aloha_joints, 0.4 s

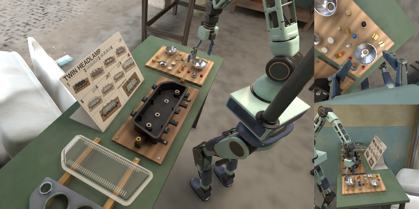R joints -13 31 -18 111 14 41 -12, 484 -8 93, -1 0 -100, 0 -100 0, 111. Torso joints 391. Base. Camera -259 779 765, 56 -37 -74, -49 -87 6
[-0.232, 0.533, -0.306, 1.940, 0.236, 0.710, -0.216, 0.80, 0.391, 0.000, 0.000, 0.000]

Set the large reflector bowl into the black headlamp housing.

[-0.219, 0.593, -0.279, 1.944, 0.259, 0.644, -0.231, 0.80, 0.391, 0.000, 0.000, 0.000]
